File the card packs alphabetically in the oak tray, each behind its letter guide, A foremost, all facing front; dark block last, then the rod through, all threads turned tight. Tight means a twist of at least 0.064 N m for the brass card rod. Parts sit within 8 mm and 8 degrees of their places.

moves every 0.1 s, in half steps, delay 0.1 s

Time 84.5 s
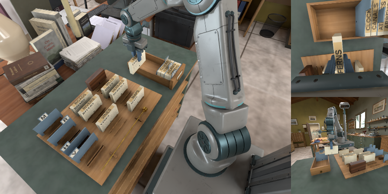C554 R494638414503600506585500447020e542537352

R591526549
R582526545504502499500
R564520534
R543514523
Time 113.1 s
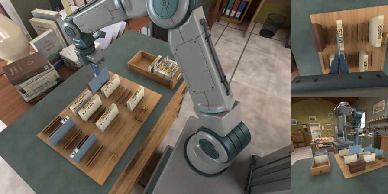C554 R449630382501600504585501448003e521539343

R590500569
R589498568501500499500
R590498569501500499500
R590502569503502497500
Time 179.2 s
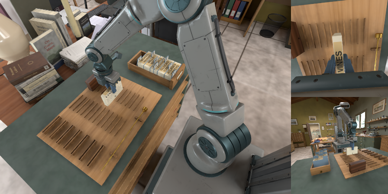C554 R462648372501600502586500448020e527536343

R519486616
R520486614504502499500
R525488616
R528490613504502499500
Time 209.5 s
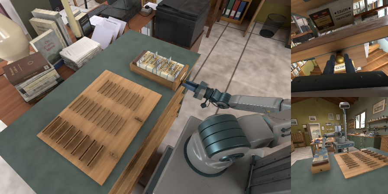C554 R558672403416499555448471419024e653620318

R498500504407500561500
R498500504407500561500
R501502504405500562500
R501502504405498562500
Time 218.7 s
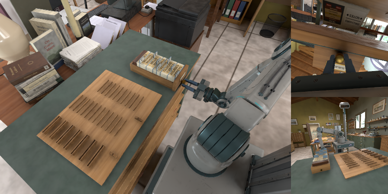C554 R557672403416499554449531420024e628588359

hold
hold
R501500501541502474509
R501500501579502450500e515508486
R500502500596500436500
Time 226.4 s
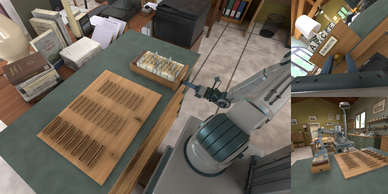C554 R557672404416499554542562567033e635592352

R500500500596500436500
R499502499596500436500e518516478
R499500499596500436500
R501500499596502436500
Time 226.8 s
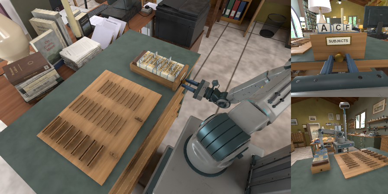C554 R557672403416499554553484583033e639594348

R499498501596500436500
R497500500596500436500e520520471
R500500500596500436500
R501500499596500436500
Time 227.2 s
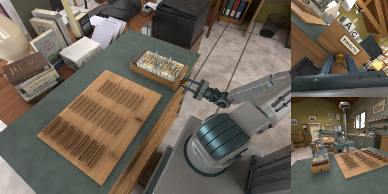C554 R557672404416499554530416546033e642597343

R500500500596500436500
R499500501596500436500e520528465
R499500499596500436500
R499500499596502436500
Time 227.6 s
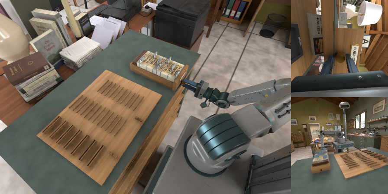C554 R557672404416499554488403479033e646603337

R499500499596502436500
R500498500596500436500
R500498500589500440497
R500500500554500464500
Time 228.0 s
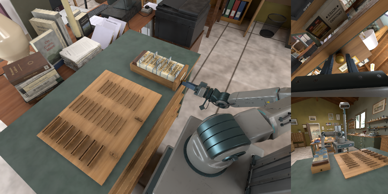C554 R557672403416499554453452426033e650610328

R500500500510500493497
R500500500461500525500
R500500500427500548497
R500500500412500558500
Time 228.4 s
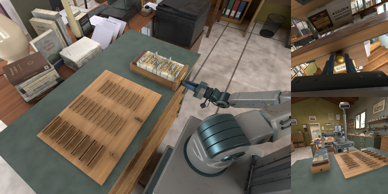C554 R558672404416499554449466421027e651611327

R501500501410500561497
R501502501408500560500
R501502501408500560497
R501502501408500560500
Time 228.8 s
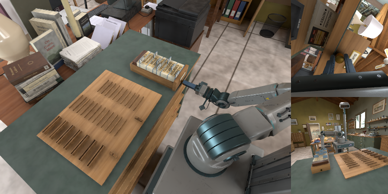C554 R557671403416499554477410462024e648604335

R503504503408500560500
R503504503408498560500
R503504503408500560500e483484526
R503504503408500560500
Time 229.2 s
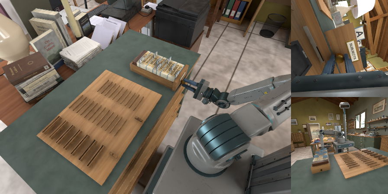C554 R557671403416498554518405526024e643598342

R503504500408500560500
R503504500408500560500
R503504500408500560500
R503504500408500560500e486490518
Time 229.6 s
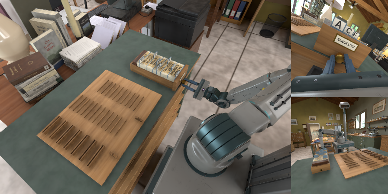C554 R557671403416498554549455575024e640595347

R503504500408500560500
R503502500408500560500
R503502500408500560500
R503500503408500560500e487492515
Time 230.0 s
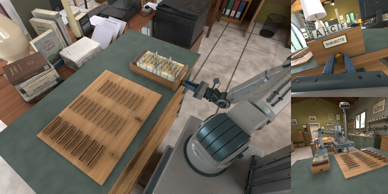C554 R557672403416499554551530581025e636592351

R503500503410500561500
R503500503408502560500
R501502501408502560500
R501502501408500560500e490494509
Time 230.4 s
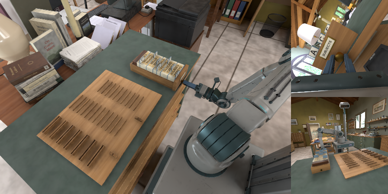C554 R557671403416499554524588540025e633590354

R501502501410500561500
R501504501408500560500
R501504501414500557500
R500504500443500536500
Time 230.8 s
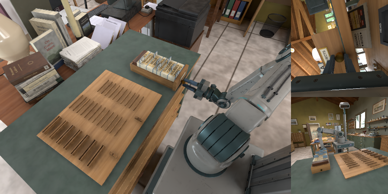C554 R557671403416498554483596477025e631589356

hold
R499502499496498501500
hold
hold
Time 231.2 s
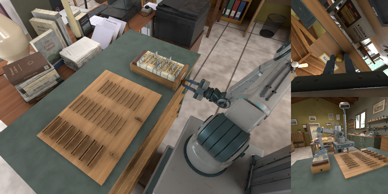C554 R558671404416499554469583454024e630589358

R499502499477500516500
R499502499456500529500
R499502499464500522500
hold
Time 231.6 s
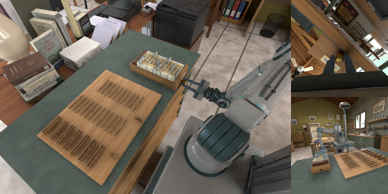C554 R558671404416498554461572442025e629588358

hold
hold
R499502499500500500511
hold
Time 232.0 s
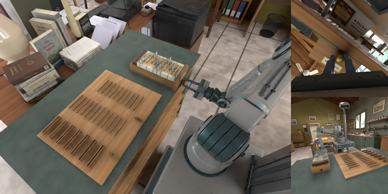C554 R558671404416499554459566438024e629588359

hold
hold
R510500493
R529500481e516498479
R552500466500500500534
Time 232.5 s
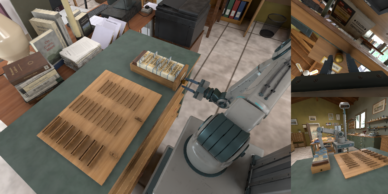C554 R558672403416499554459566437035e629588358

R574500451
R586500443
R589500440
R576500450
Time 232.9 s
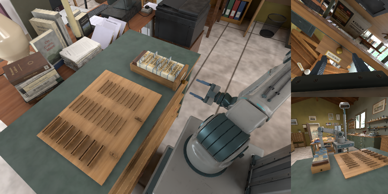C554 R572672394416499555459566437069e635586351

R555500463e521500467
R532500479
R513500491
hold
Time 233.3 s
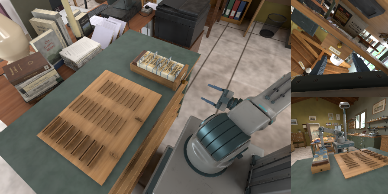C554 R585672386416499555459566437069e639585344

hold
hold
hold
hold
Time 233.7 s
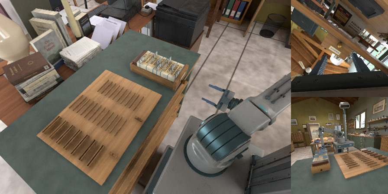C554 R585672386416499554459566437069e639585344

hold
hold
hold
hold
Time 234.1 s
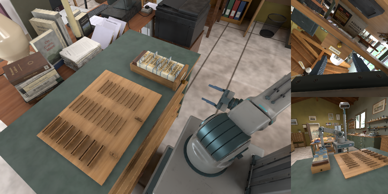C554 R585672386416499554459566437069e639585344

hold
hold
hold
hold
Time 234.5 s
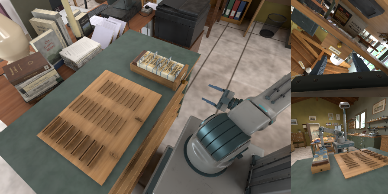C554 R585672386416499554459566437069e639585344

done
